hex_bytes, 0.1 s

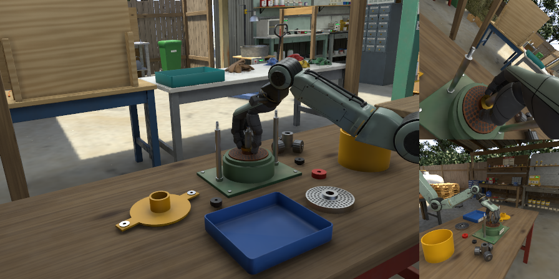R 99 358 1000, -2 100 3, -58 -3 82, 38, tips 20 24 149, 27 81 150, 5 80 151, -16 75 145. Camera 459, -1 32 95, 100 4 0

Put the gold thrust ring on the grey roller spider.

8018047A0800800800CF38008008008017E97FD8008008008007F3800
